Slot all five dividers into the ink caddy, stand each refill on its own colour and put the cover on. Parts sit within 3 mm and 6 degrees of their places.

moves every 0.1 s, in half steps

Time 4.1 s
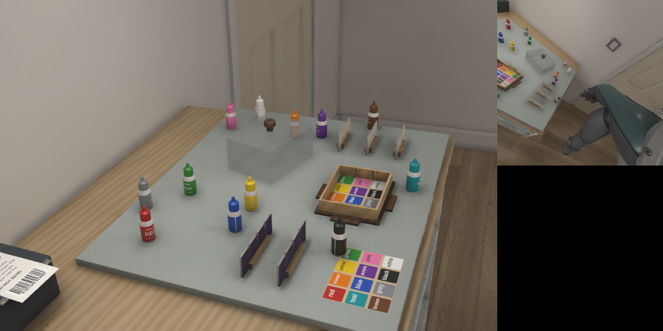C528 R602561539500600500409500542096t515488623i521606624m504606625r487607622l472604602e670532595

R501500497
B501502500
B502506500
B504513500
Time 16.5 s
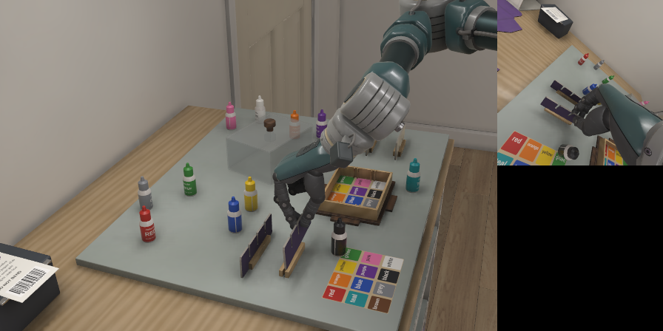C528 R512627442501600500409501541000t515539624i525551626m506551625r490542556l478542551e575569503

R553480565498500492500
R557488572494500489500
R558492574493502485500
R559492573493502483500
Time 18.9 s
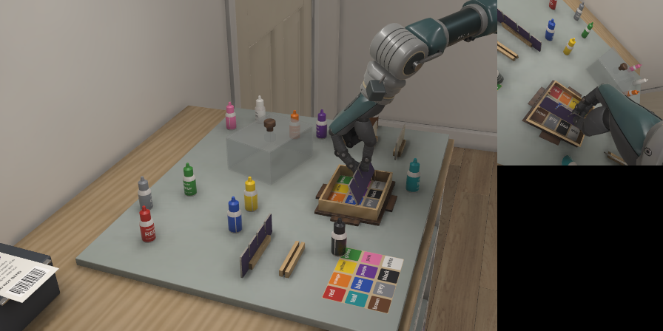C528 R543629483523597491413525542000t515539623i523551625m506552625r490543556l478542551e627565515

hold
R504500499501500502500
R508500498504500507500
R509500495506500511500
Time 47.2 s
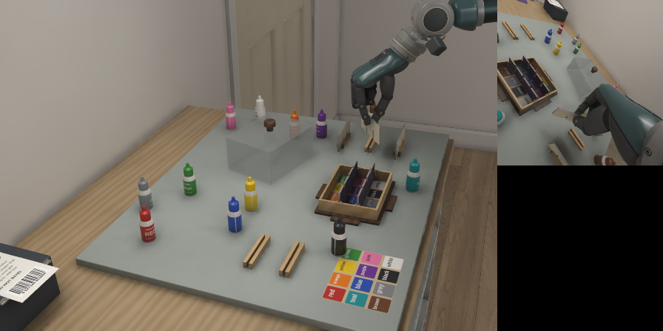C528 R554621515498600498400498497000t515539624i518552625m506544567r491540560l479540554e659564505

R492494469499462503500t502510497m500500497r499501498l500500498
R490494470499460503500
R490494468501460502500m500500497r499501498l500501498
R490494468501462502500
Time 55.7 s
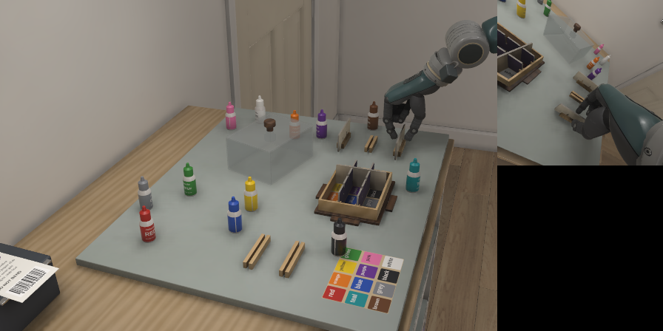C528 R573635524500600500409501541005t515532624i516559626m506543574r490541566l478539559e672561497

Rt500503500i501495500
Rt500503501i501494500
Rt500503500i501495499
Rt500504500i500496499
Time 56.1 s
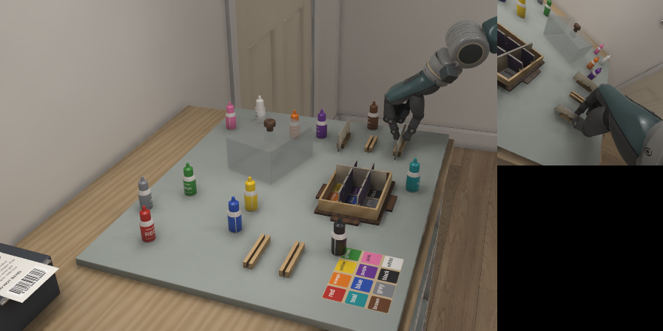C528 R573635524500600500409500541000t515535625i517553626m506543574r490541566l478539559e672561497

R499496498t500505500i500499500
R501474497t500505500
R498450494502498499500t500502499i501496499
R487450479501490502500t501505497i502490496m500500498r500500498l501500499
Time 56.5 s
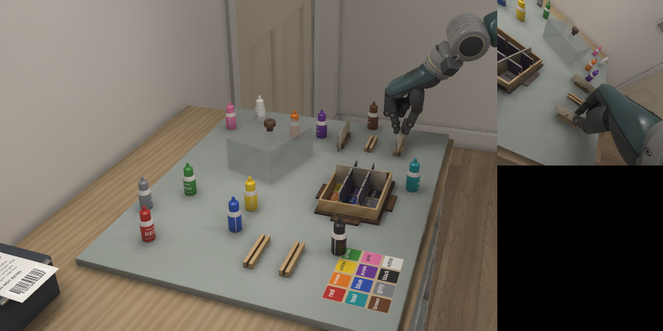C528 R573630524501600500409501541000t515538625i517554626m506543574r490541566l478539559e673561496

R475464462501482502500t501509496i502486494m500500497r500500497l501500497
R471478457501472502500i501489495m500500497
R471486457499466503500t501511496i501490496m500500497r500500497
R472490461499462503500m500500497r500500497l501501498
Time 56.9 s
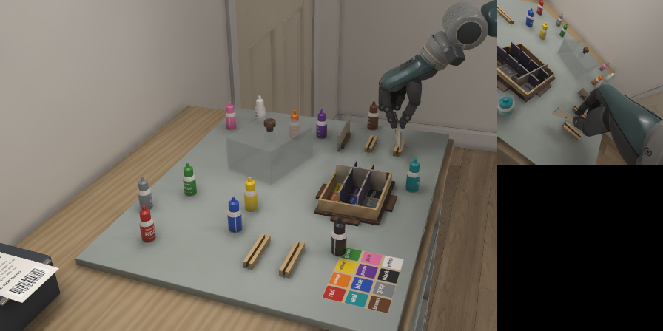C528 R568624516499600500403499523000t515538624i517551625m506543571r490541563l479539556e671561498

R472492461499462503500t502511497m500500497l501501498
R472492459499462503500t502510497m500500497r500500497l500501498
R474492458499462503500
R474492460499460503500m500500497r500501497l500500498
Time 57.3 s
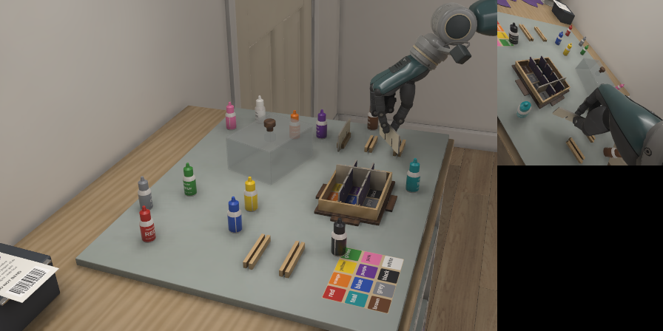C528 R562623508498600499400498495000t515538624i517551625m506543567r490541560l479540554e667562501

R472492461499460503500
R472492461499462503500m500500497r500501498l500501498
R474492458499462503500
R474492458499462503500m500501498r499501498
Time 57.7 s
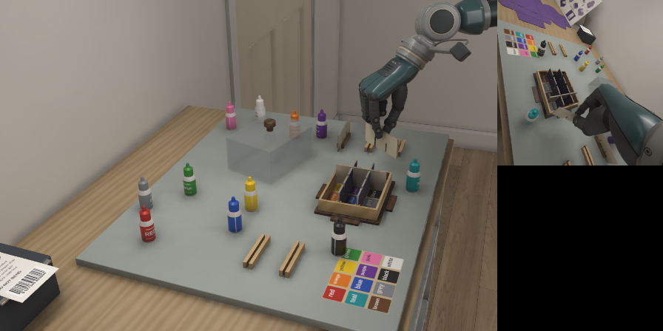C528 R556621500497600497406496467000t515538624i517551625m506543564r490542557l479541552e660564505

R474492458499462503500
R474492458499462503500
R474492460499462503500
R472492461499462503500
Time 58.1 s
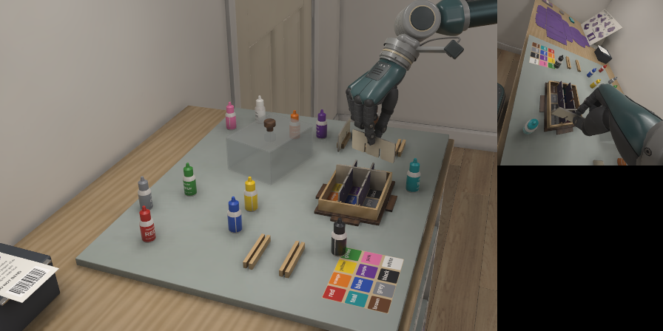C528 R550620492496600495419494442000t515538624i517551625m506544563r490542556l478541551e651565510

R472492459501462502500
R474494458501462502500
R474500460499462503500
R475512462499472503500e451504512
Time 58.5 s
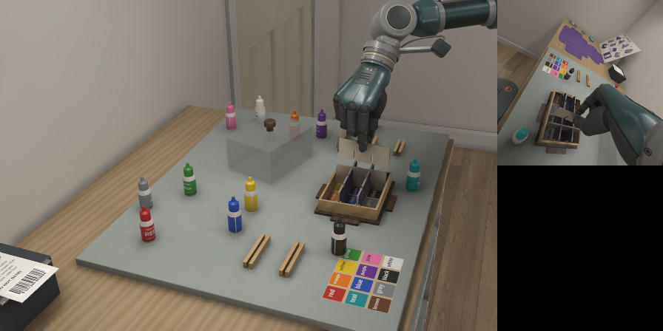C528 R544619483496600493439493421000t515538624i517551625m506544563r490542556l478541551e639567513

R478524465499484503500e463502508
R488518477
hold
hold
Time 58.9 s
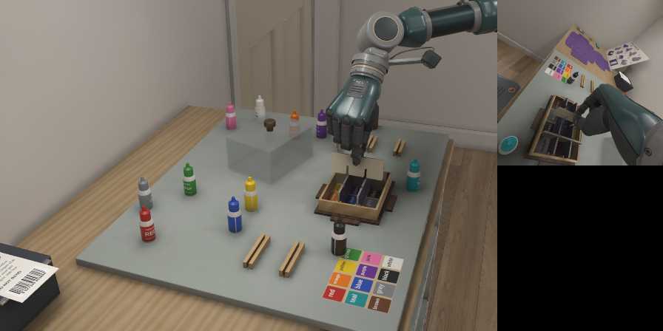C528 R541622479496600493445491417000t515538624i517551625m506544563r490542556l478541551e634568514

hold
R501500497503496497500
R502500499505494496500
R499500498
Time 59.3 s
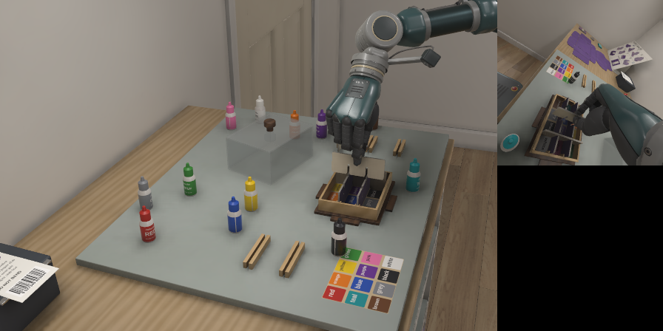C528 R542623479498600494446494416000t515538624i517551625m506544563r490542556l478541551e633568514

R501502497
R501508497
R501516497
R501522497
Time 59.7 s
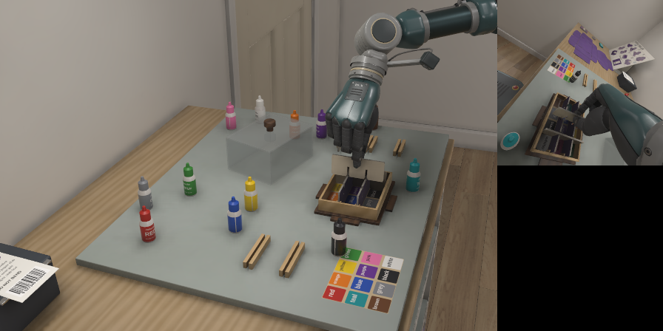C528 R541624479498600494447494416000t515538624i517551625m506544563r490542556l478541551e632568514

R501524497
R501520497
R501516497
R501518497
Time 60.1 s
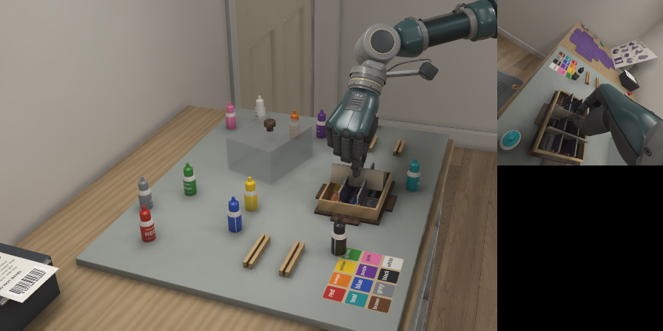C528 R541629479498600495447494416000t515538624i517551625m506544563r490542556l478541551e632569514

R501520497
R501520497
R499516498
R501510497
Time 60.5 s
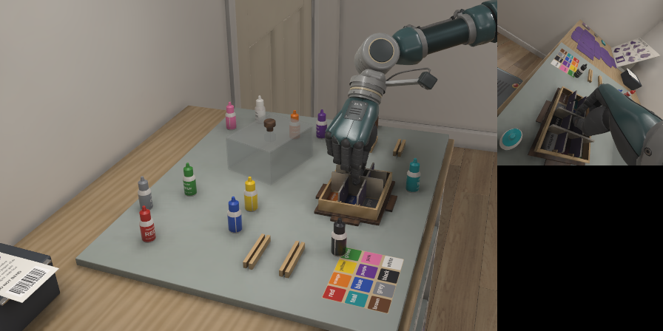C528 R541633479498600494447494416000t515538624i517551625m506544563r490542556l478541551e631570514

hold
hold
Rt501505498i501495498
R501500497500502500500t501500500i500499500
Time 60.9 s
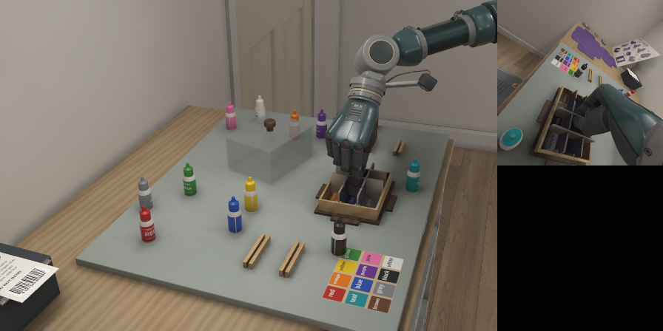C528 R542634479498600494447494416000t515538624i517552625m506544563r490542556l478541551e631570514

Rt500499500i500501500
Rt500498500i500502500
Rt500498500
Rt500497500i499503500
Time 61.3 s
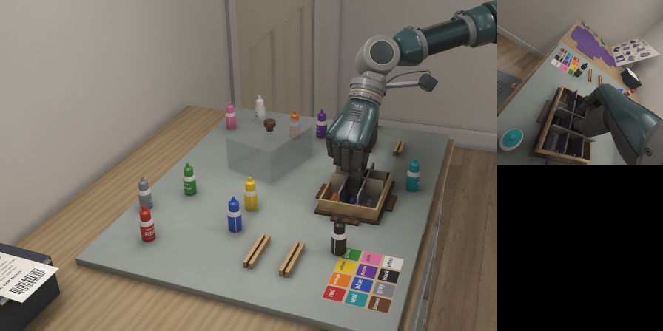C528 R542634479498600494446494416000t515536624i517553625m506544563r490542556l478541551e632570514

R499498498t500492500i498511500m500500503r500500503l500499502
R499492498t500489500i498514500m500499504r500499504l500498505
R499480498t500492500i499512500m500498505r501497505
R501468497m500500506r500499505
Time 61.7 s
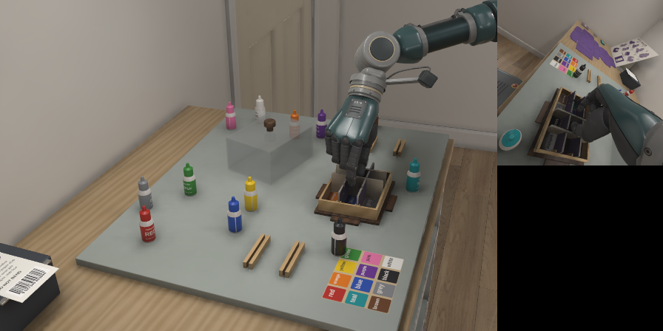C528 R541631479497600494446494416014t514526624i515567625m507543568r490540561l478539556e632570514

R501456497r500499505l501500502
R501452502m500501504r500501503l501500502
R502462527500502500500r500500502
R505480553499508498500m500500502r500500502l500500502
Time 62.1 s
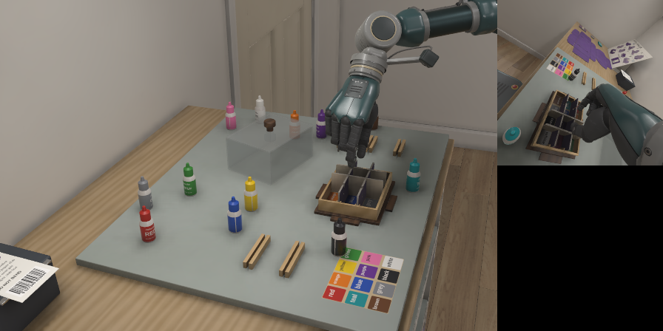C528 R542623483497600494445494417016t515525624i515568625m507544572r490540565l479539558e633568514

R506492557501520497500m500500502
R507498546501530497500r500500501
R503500537502536499500
R503500537502538499500
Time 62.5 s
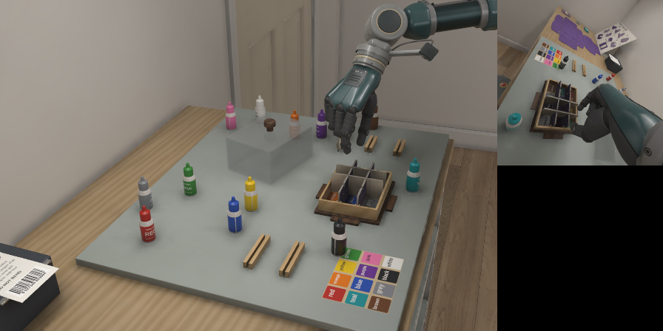C528 R543623494498600495428495431016t515525624i515568625m507543574r490540566l478539559e639567513

R503500537502538499500
R503502537502538499500
R503502537501538497500
R503502537501538497500
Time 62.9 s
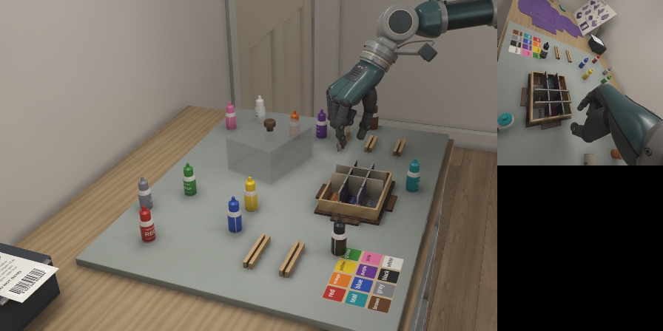C528 R543623502498600497411497454016t515525624i515568625m507543574r490540566l478539559e644566512

R503502537502536499500
R503502537502536499500
R503502537502538499500
R503502537502538499500
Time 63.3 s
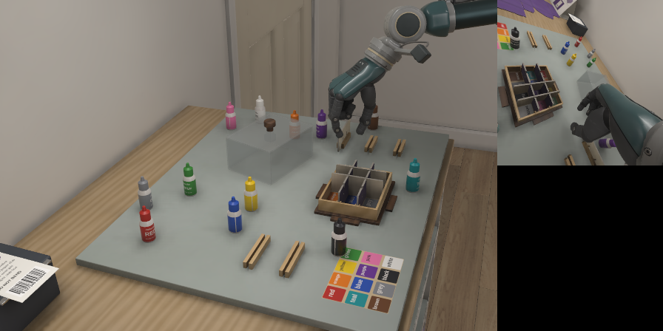C528 R544624511498600498402498480016t515525624i515568625m507543574r490540566l478539559e648566510

R503502537502536499500
R503502537501536497500
R503504537501538497500
R503504535501538497500
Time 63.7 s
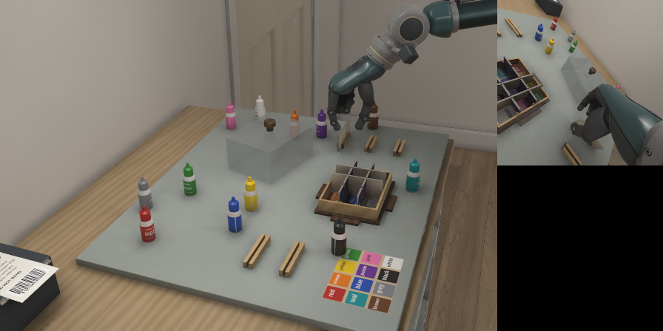C528 R544625519499600499400499507016t515525624i515568625m507543574r490540566l478539559e650566510

R505504534502538499500
R503504537502538499500
R503504537502538499500
R502506539501534497500
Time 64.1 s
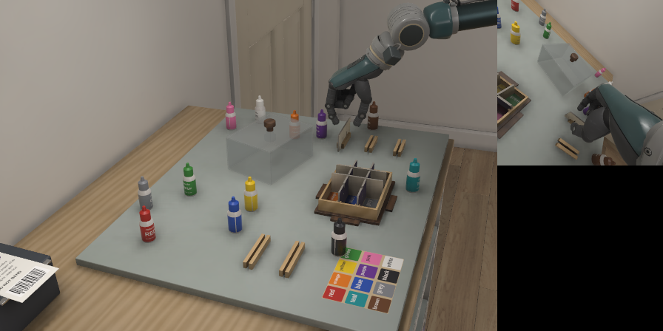C528 R545626528499600500406499534016t515525624i515568625m507543574r490540566l478539559e650566510

R505512549501522497500
R505516555502510499500
R503512537
hold
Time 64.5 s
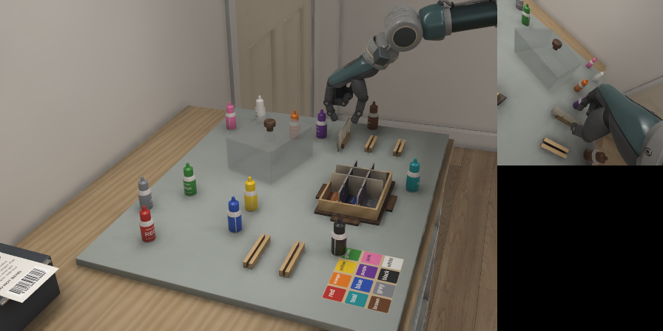C528 R546629537500600500409500541016t515525624i515568625m507543574r490540566l478539559e648566511

R501498497
hold
R501502497t501502500i500497500
R503514495t500504500i500495500
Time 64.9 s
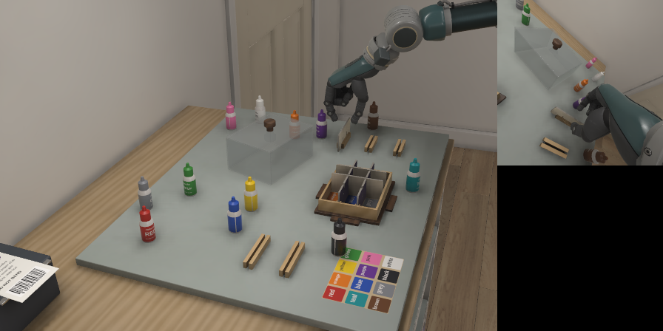C528 R546629537500600501409500541014t515526624i515567625m507543574r490540566l478539559e648566511

R502526493
R502526493498500501500t500503500i500495500
R501520496t500503500i500495500
R501508497500500500500t500503500i500495500
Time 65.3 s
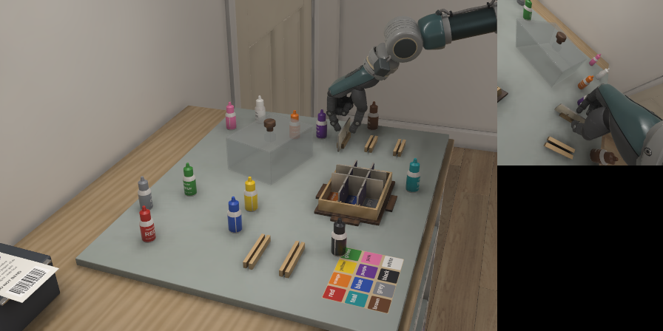C528 R546635536500600500409500541007t515530624i515561626m507544574r490540566l478539559e647567511

Rt500503500i501495500
R501498497t500503500i501495500
Rt500503500i501495500
Rt500503500i500495500
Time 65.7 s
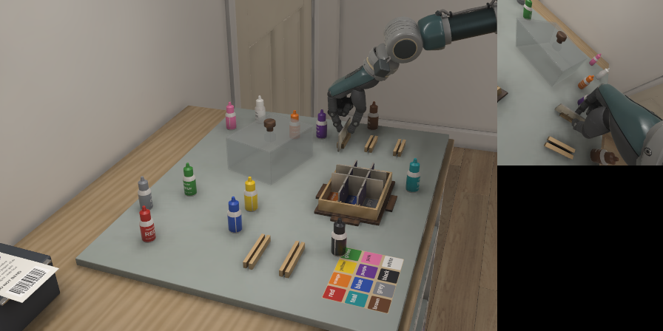C528 R546635536500600500409500541001t515534624i516555626m507544574r490540566l478539559e647567511

Rt500503501i500495500
Rt500503500
R501494497t500504500i500498499
R501472497t500506500
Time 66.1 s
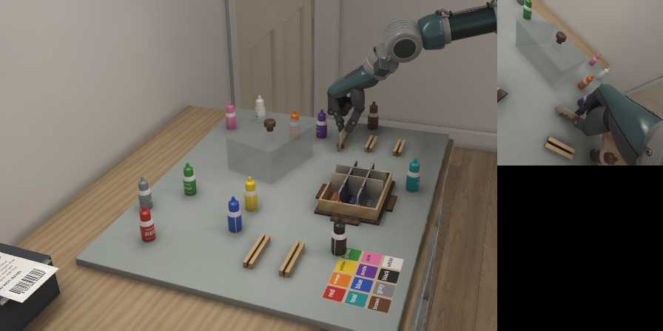C528 R546634537500600500409500541000t515537624i516553626m507544574r490540566l478539559e647567511

R501450491t500503500
R498446463500498500500t500504498i501494498r500500499
R494460435500494500500t501509496i502491497m500500497r500500497l501500498
R490476432500480500500t502513495i502488496
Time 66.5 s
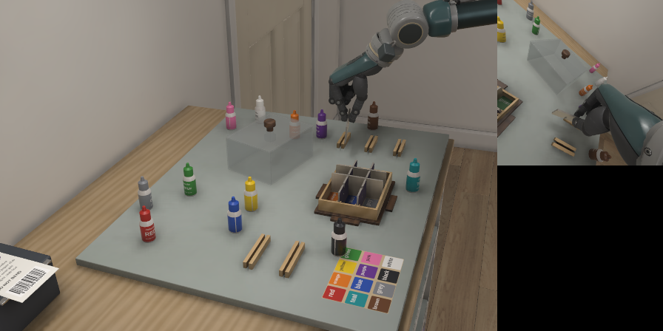C528 R545625528500600500407500537000t515536624i517549625m507544573r490540565l479539558e649566510

R492484444501468502500i502491496m500500497r500500497l501501497
R495488451499462503500i501491497m500500497r500500497
R497490453499462503500m500500497r500500497l501500498
R495490451499462503500i501489496m500500497r500500497l500500498
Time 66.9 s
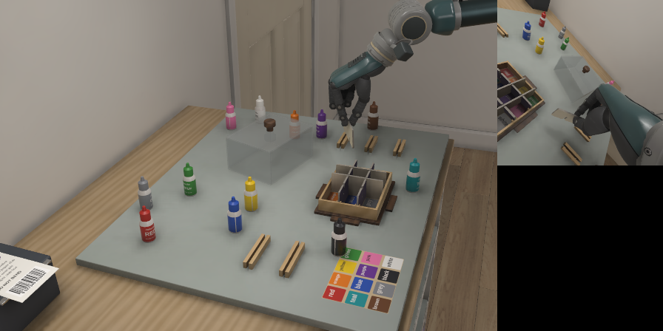C528 R544622518499600500401499511000t515538624i517551626m507544569r490540561l479540555e650565510

R495490451499462503500
R495490451498462501500t502511497m500500497r500500497l500500498
R495490451498462501500
R495490451499460503500m500500497r500501497l500501498
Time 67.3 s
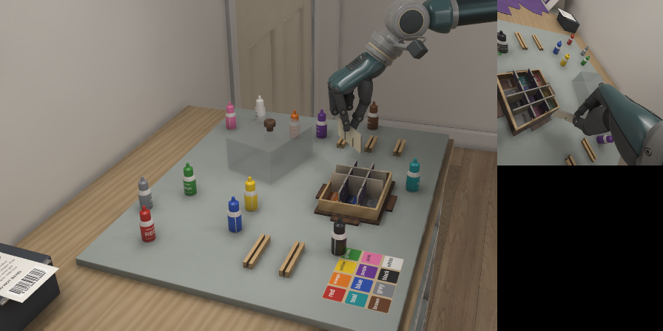C528 R543620508498600498401498483000t515537624i517550625m507544566r490540558l479540553e648566510

R497490451499460503500
R497492451499462503500m500501498l500501498
R495492451499462503500
R495492451499462503500m500501498r499501499l500501499
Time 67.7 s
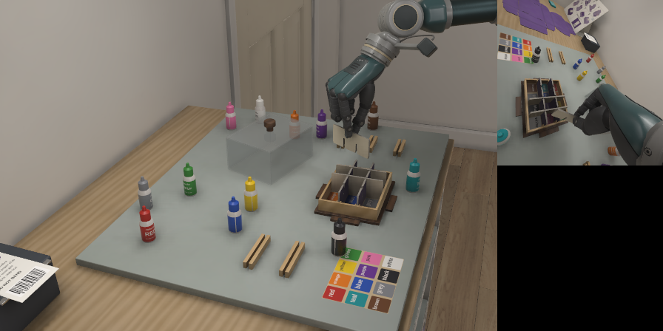C528 R541619498497600497410496456000t515538624i517550625m507545564r490541557l478541551e645567511

R495492451499462503500
R495494451499462503500
R495494451500462500500t503512496r500502500
R495494451500462500500e465502509
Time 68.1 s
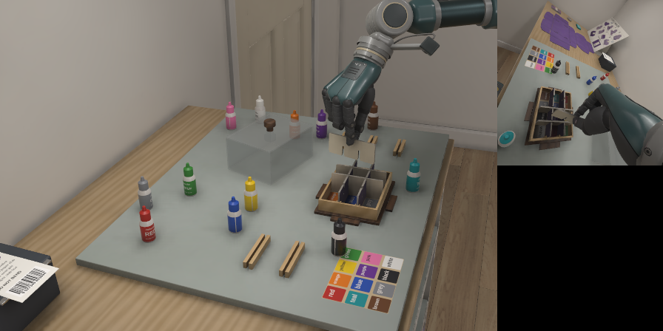C528 R540618488497600496426495433000t515538624i517550625m507545562r490542556l478542551e639568513

R495496451499462503500
R495498447499464503500
R495504441498470501500
R495518439500482500500
